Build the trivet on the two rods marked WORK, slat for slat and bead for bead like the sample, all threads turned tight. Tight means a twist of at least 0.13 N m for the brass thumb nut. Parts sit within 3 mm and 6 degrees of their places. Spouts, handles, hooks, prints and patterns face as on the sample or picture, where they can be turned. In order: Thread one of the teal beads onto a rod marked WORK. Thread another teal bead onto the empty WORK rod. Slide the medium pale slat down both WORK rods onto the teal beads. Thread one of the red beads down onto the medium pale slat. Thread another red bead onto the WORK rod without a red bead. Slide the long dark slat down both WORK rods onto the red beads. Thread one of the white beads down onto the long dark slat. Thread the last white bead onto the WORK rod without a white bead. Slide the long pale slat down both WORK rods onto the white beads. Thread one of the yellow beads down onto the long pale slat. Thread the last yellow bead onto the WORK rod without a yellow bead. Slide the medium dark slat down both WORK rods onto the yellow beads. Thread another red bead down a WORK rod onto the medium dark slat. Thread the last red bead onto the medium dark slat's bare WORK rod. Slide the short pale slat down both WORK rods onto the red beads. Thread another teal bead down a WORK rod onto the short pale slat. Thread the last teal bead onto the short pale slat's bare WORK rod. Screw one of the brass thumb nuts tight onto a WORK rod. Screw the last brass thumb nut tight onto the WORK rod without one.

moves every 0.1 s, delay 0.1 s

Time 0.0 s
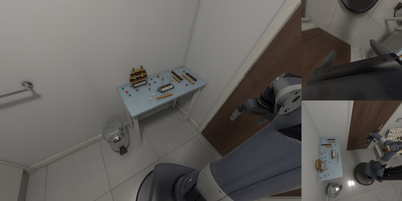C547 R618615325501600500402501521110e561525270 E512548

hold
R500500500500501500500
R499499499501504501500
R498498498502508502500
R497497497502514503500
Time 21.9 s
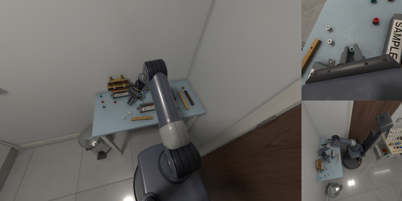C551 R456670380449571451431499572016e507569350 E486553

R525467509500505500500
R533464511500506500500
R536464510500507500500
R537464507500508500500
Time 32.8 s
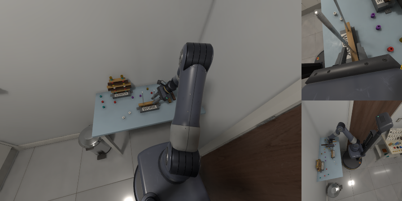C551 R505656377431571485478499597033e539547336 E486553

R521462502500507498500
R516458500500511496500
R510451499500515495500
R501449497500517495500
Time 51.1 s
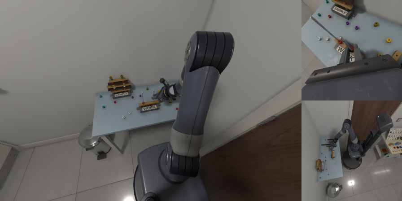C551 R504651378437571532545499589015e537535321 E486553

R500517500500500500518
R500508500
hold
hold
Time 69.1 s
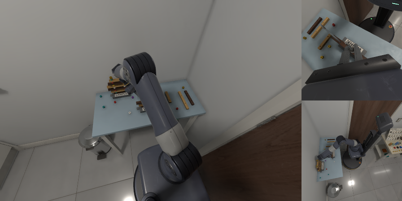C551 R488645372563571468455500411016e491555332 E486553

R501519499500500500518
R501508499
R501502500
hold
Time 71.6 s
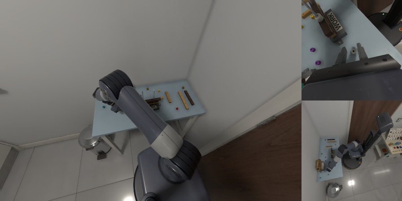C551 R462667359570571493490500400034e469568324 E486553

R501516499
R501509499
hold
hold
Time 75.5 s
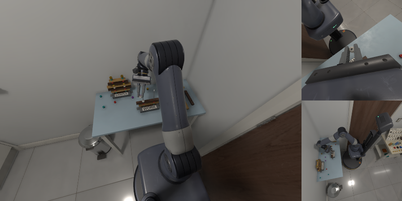C551 R484627360487571431402500519016e513544331 E486553

R513492507501518500500
R513492509501518500500
R513492509500518500500
R513493509500519500500
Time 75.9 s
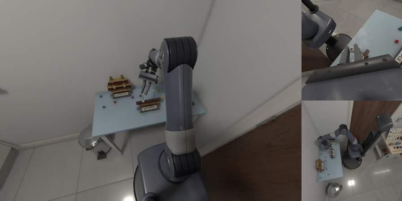C551 R489624364468571438411499545016e521540329 E486553

R514494510500519500500
R514495511500518500500
R514496511500518500500
R514497511501518500500
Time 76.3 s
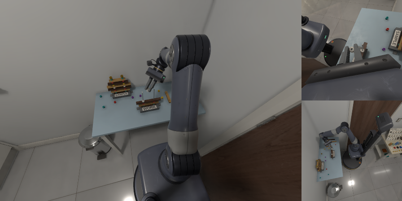C551 R496621369450571451430500571016e529537325 E486553

R515497511501518500500
R514500510500517500500
R513503510500516500500
R510507508500512500500
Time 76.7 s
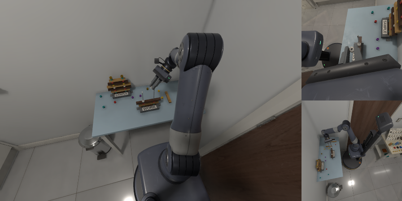C551 R501621374439571464448499586016e533536323 E486553

R506509505500508500500
R502506502
hold
hold
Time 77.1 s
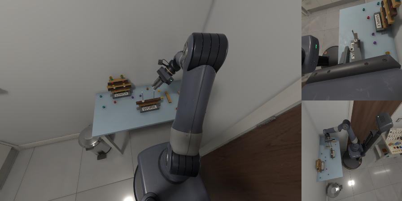C551 R504624377435571472460499592016e536536323 E486553

hold
hold
hold
R500500499
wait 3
R500504499
R500509499
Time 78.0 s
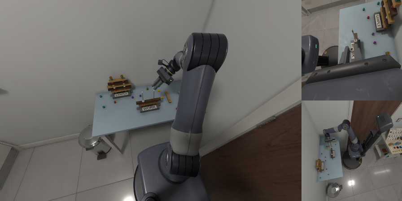C551 R504624377435571472460499592016e536536323 E486553

R500515499
R500520499
R500530499
R500539499
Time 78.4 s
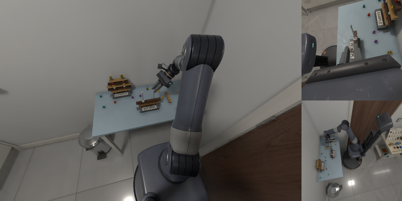C551 R504634376435571472460499592016e536539328 E486553

R500541500
R500538500501501499500
R501530499
R501519499500500500518
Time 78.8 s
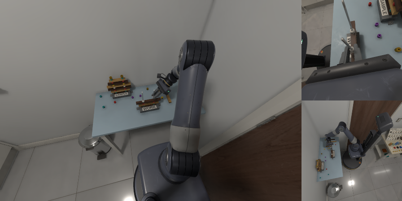C551 R504650376435571473461499592016e537546336 E486553

R500509500500500500500
R500502500
hold
hold
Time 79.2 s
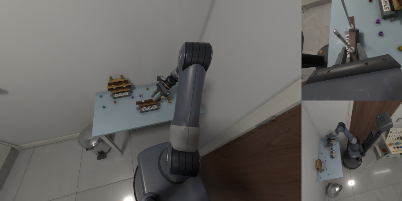C551 R504653377435571473460499592034e537548338 E486553

hold
R509491502500502500500
R519483506500504500500
R524483506500509500500
R523489504500515500500
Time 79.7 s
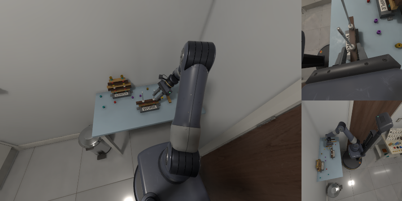C551 R509648379434571476465499594034e541545334 E486553

R521494503500518500500
R518499501500518500500
R516501500500518500500
R515502500500519500500
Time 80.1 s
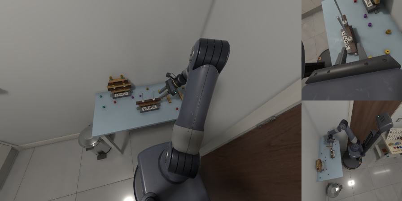C551 R518647380430571494491499600034e546541329 E486553

R515502501500519500500
R516503501500518500500
R517503501501518499500
R517503501500519499500
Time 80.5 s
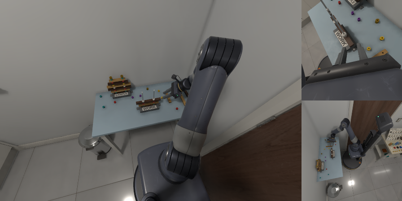C551 R524648380430571512516499599034e549539325 E486553

R518503502500519500500
R519504502500518500500
R520505502500518500500
R520504502500519500500
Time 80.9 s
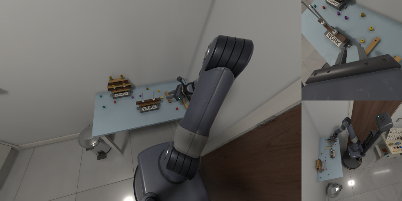C551 R532649381437571531543499590034e551537321 E486553

R521505502500519500500
R521505503500518499500
R523506504500519499500
R524506504500519500500
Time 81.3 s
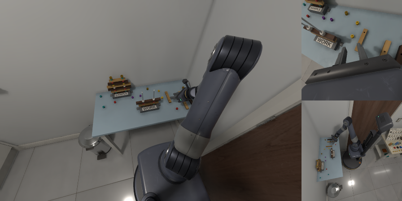C551 R541652383448571547567499575034e554536319 E486553

R525507504500518500500
R526507504500518500500
R527508505500518500500
R529509506501519500500
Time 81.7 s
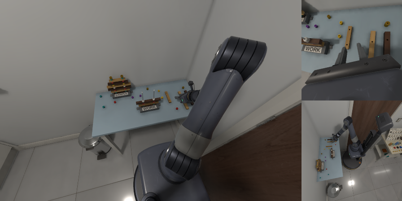C551 R552655385463571560585500553034e556537318 E486553

R528512506501518500500
R526514505500516499500
R519516504500512499500
R511516502500507500500
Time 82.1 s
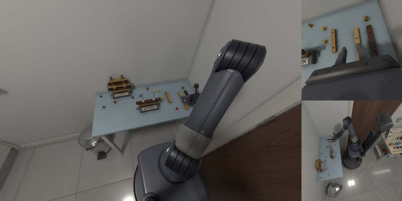C551 R565661388482570569596499527034e561542322 E486553

R505510500500503500500
hold
hold
hold
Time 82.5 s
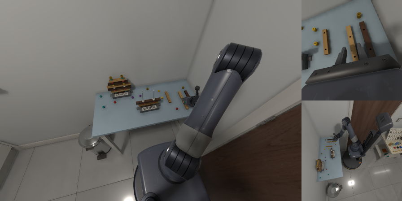C551 R567665388485570569597499522034e563544324 E486553

hold
hold
R499499501
hold
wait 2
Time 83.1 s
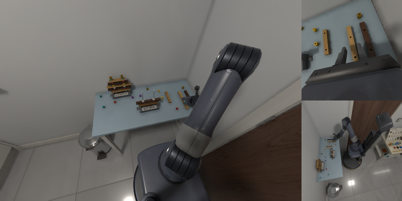C551 R567664388485570569597499522034e562544324 E486553

R500509499
R501519499
R501521499
R500517499
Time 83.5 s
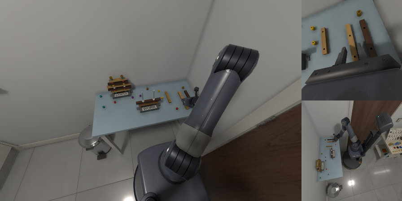C551 R567669388485570569597499522034e564547327 E486553

R500509500
R500502500
hold
R500500499500500500466
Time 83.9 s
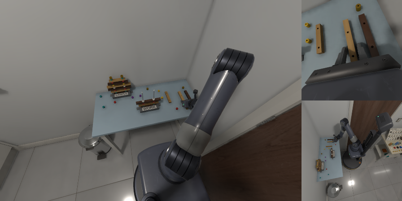C551 R567673388485570569597499522034e566550330 E486553

hold
hold
hold
hold
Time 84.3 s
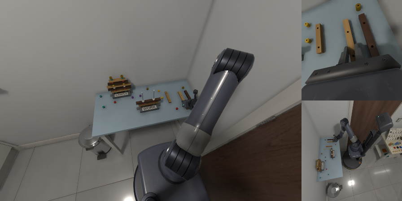C551 R567673388485570569597499522018e566551330 E486553

hold
R496488500500497500500
R491476501500494500500
R483472501500489500500
R477474502500485500500
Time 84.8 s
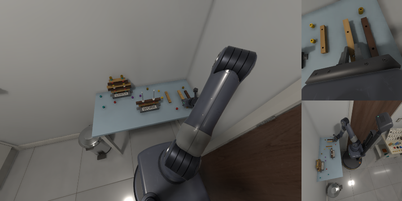C551 R565667388480571568596499529018e562545325 E486553

R475477503500483500500
R474480503500482500500
R474481503500482501500
R474480503500481501500
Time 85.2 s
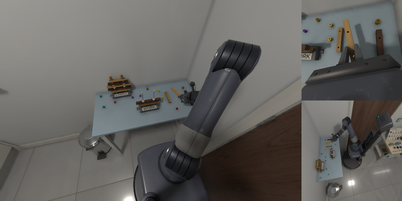C551 R555658389466571562587499549018e558541322 E486553

R474481502500481500500
R474481502501482500500
R474481502501482501500
R474481502500481501500
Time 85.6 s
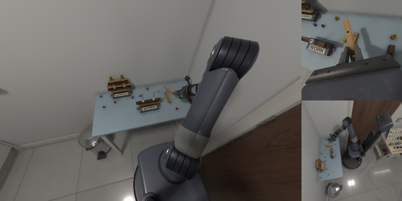C551 R544650391450571550570499571018e554538320 E486553

R475481501500482500500
R475480500500482500500
R474480499500482500500
R474481498500482501500
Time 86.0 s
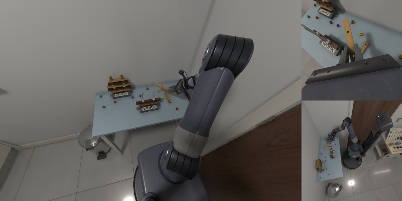C551 R532642391438571534547499588018e549536320 E486553

R473481497500483501500
R473480495500483500500
R472480492501482500500
R472480489501481501500
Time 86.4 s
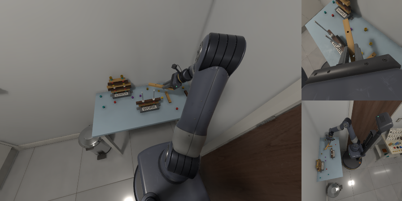C551 R520633390431571516522499598018e544535320 E486553

R471480486500482501500
R471480482500482500500
R471482478500483500500
R474486476500485500500
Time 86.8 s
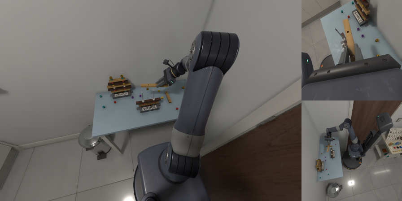C551 R506624383430571495491499600018e537533318 E486553

R481497481500489500500
R489506488500494500500
R495507495499497501500
hold
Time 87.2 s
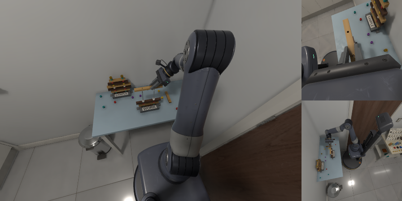C551 R499624376431571485477499597018e534532317 E486553

R501500500500500500500
hold
hold
R501503499
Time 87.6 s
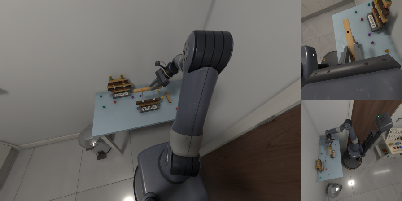C551 R499624376431571484477499597018e534532318 E486553

R501508499
R501513499
R501517499
R501526499
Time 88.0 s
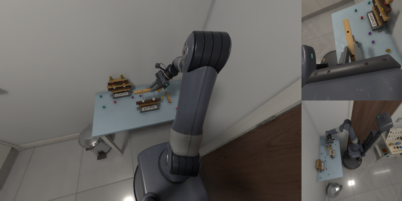C551 R499630376431571484477499597018e535534321 E486553

R500534500
R500536500
R500533499
R501525499
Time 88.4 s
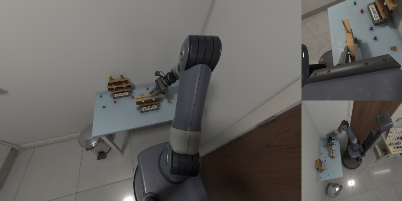C551 R499645376431571484477499597018e535540329 E486553

R501517499500500500515
R500509499
R500502500
hold
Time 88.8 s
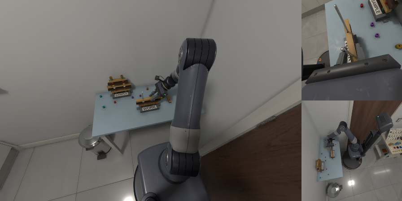C551 R499650376431571484477499597032e536543332 E486553

hold
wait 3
R501499498
hold
hold
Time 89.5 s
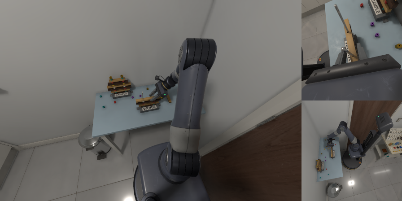C551 R499649376431571484477499597033e536543332 E486553

hold
R508492501
R516484503
R523479505501501500500
R527481507
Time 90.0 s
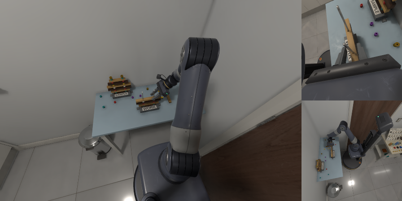C551 R504645377431571484477499597033e538541329 E486553

R532490511500502500500
R535501515500503500500
R536512518500504500500
R533521521500505500500
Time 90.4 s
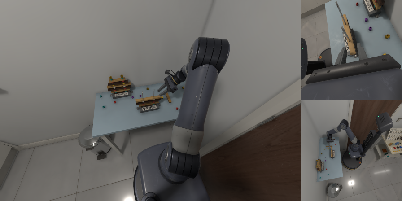C551 R516642381431571487480499598033e544542330 E486553

R522529525500506500500
R509532526500507500500
R495531522500506500500
R488526514500504499500
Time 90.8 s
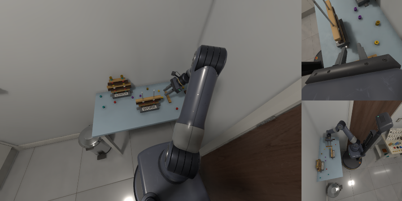C551 R526654392430571493489499599033e551553339 E486553

R489522508
R495517503501501500500
R499509500
R500502499
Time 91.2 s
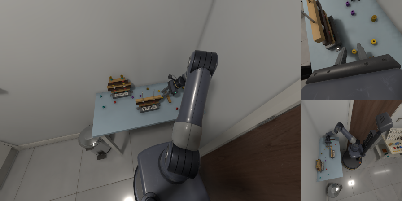C551 R522664397430571495492499600033e550560345 E486553

hold
hold
R500509499
R499518499
